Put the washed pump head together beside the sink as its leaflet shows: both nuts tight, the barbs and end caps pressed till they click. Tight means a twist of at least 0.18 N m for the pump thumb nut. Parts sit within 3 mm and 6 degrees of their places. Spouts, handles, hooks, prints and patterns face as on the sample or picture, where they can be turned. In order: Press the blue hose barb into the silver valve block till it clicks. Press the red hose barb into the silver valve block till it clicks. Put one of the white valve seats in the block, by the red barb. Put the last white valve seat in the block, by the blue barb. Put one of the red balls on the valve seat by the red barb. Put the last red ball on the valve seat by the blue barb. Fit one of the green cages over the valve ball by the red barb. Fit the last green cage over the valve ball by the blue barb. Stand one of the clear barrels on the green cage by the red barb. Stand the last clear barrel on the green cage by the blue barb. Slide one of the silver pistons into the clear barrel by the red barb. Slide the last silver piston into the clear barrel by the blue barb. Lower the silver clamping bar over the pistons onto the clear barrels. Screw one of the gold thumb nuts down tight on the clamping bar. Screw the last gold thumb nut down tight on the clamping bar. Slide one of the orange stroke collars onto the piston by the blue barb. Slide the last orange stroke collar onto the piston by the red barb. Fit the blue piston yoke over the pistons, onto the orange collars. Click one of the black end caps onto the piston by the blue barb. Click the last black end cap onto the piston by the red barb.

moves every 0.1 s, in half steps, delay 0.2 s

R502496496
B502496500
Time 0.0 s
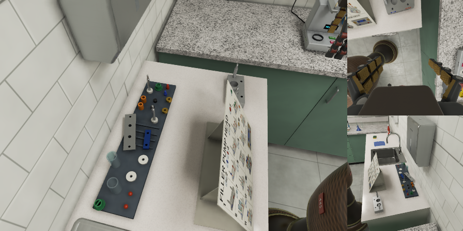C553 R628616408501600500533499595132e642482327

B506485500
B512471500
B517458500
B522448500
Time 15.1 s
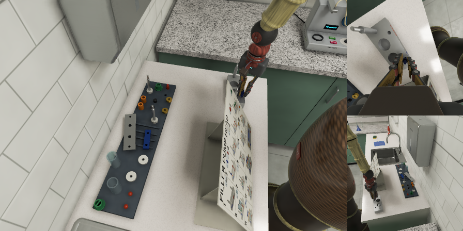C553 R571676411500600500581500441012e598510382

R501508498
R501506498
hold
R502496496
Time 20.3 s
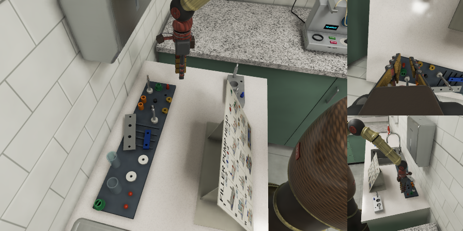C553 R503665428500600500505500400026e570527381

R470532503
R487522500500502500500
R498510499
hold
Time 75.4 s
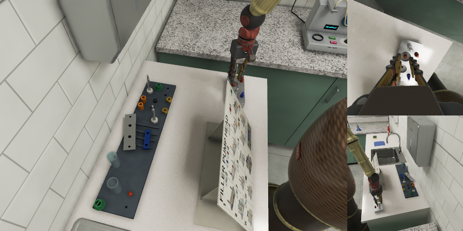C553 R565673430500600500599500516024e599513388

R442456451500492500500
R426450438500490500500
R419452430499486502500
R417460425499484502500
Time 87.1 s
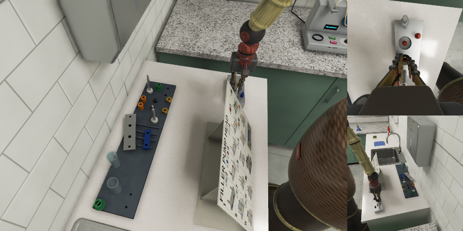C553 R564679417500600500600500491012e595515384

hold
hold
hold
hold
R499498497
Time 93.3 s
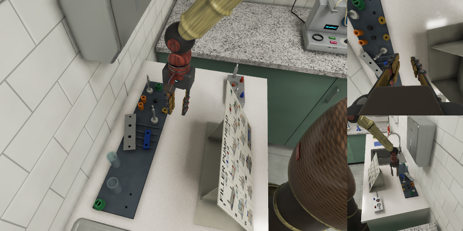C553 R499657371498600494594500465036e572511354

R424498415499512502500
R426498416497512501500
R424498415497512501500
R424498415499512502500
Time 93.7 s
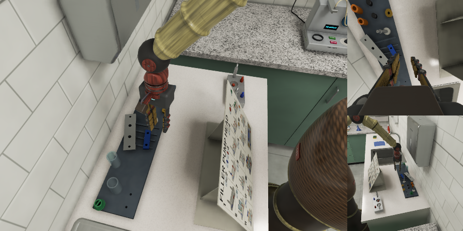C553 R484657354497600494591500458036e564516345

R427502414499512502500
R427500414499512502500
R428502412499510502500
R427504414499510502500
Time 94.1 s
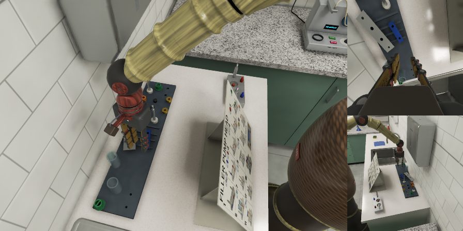C553 R468658336497600494587500450036e555523335

R428508412499512502500
R429512413499512502500
R431516414499512502500
R441530421499510502500
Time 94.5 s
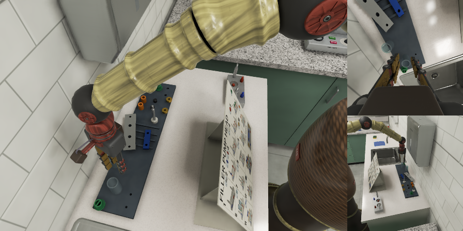C553 R453660318497600495582500443036e547535326

R451542428499508502500
R468550448
R479548467
R491538487
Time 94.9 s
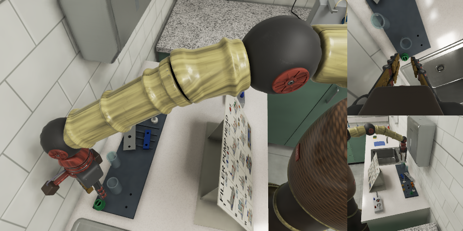C553 R441667302497600495579499438036e540551317

R497524496
R502510501
hold
hold
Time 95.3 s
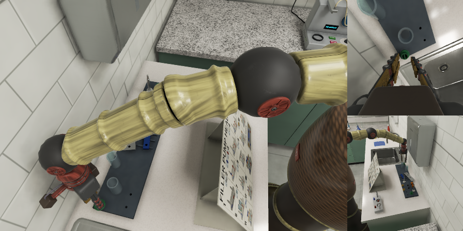C553 R438675298496600495578500438036e537563314

hold
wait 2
R506494505
R508494506
hold
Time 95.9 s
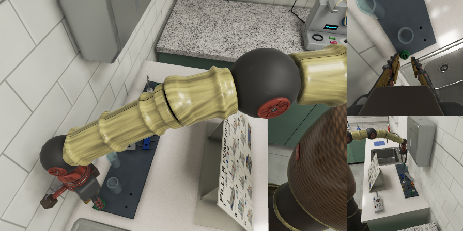C553 R438675298496600495579500438036e537563314

hold
hold
R504504500504494497500
R504512500507488495500
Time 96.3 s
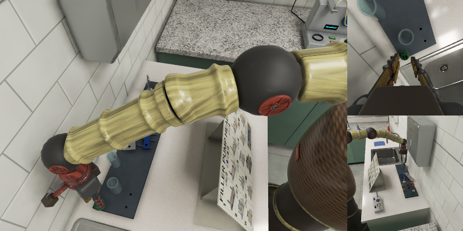C553 R438675299496600495578500438036e538562315

R503522499507484495500
R502522501506486496500
R505520503
R507512504
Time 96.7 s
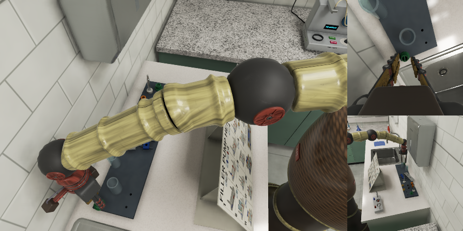C553 R438678299499600498582500443036e536568313

hold
R508498502
hold
R504496500500500500481
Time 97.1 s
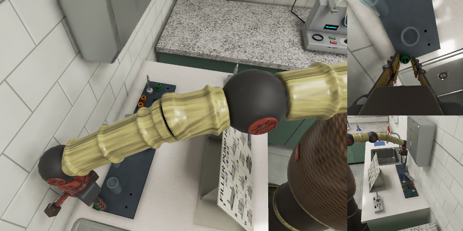C553 R438682299500600500584500446036e536572313

hold
hold
hold
hold
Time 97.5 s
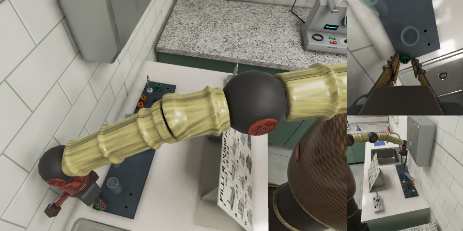C553 R438682299500600500584500446036e536573313

hold
hold
R506496501500500500492
hold
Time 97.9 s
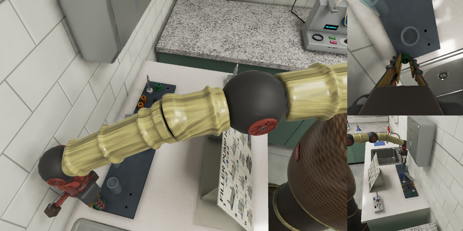C553 R438682299500600500584500446023e536573313

R505496503500500500504
hold
hold
hold
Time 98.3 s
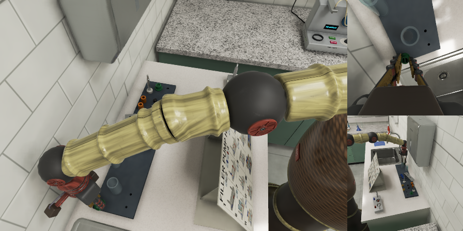C553 R438682299500600500584500446023e536573313

hold
R506494501
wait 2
R506480501
R507460504
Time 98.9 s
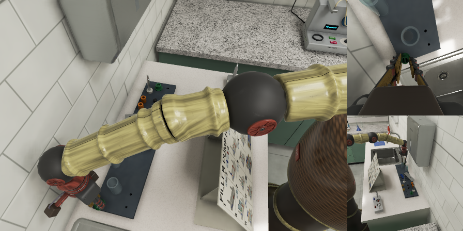C553 R438682299500600500584499446023e536573313

R507428508
R513410518500498500500
R525402535500496500500
R541408552500494500500
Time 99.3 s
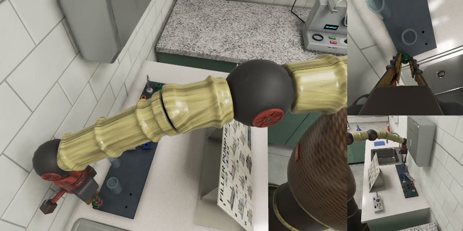C553 R438673299500600500584500446023e536567313

R561430571501494498500
R572448583501494498500
R580470590501494498500
R582480590500492500500
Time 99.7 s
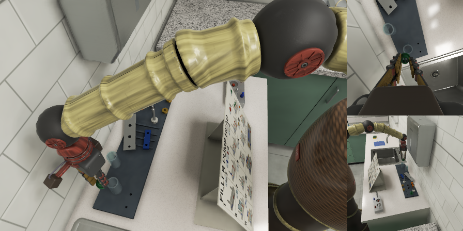C553 R446657311499600500586501449023e542545318

R585486590501492498500
R585490590501492498500
R585492590501494498500
R585496590501494498500
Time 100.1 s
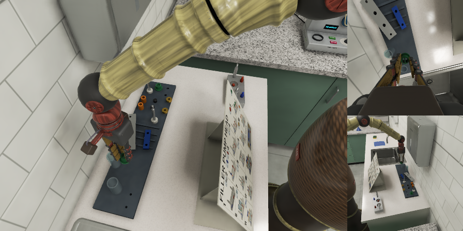C553 R462654329499600500589501454023e551528327

R584496591501494498500
R584496591501492498500
R585496590501492498500
R585498590501494498500
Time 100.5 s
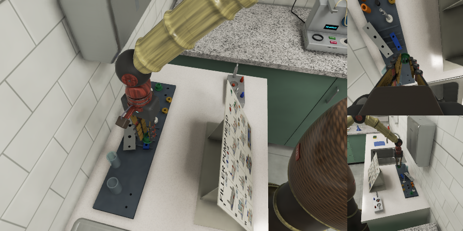C553 R479654347499600500591501458023e560518337

R585500590501494498500
R585500590500494500500
R585500590500492500500
R586500588501492498500
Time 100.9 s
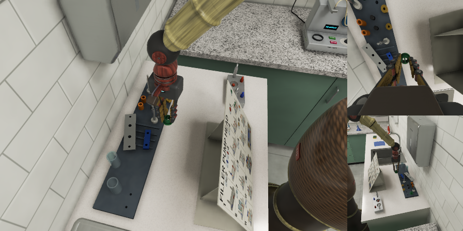C553 R495654365500600500593500463023e568512346

R586502588503492499500
R587504586503494499500
R586504588500494500500
R588504587501494498500
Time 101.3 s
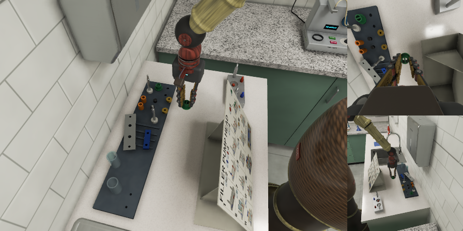C553 R512655383499600500595501468023e576508355

R589508585503494499500
R591510582503492499500
R593516578505492498500
R591520577508494497500
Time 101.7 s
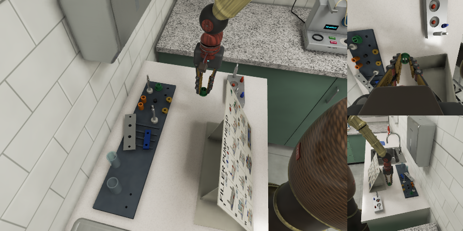C553 R529657400499600500596500472023e585505364

R593528574508494497500
R593532569508494497500
R591538564509494496500
R583540557509494496500
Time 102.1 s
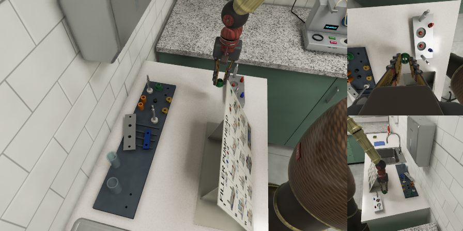C553 R549663418500600504597501477023e594507376

R569540546508496497500
R553538533507498499500
R531530518505500498500
R516520508
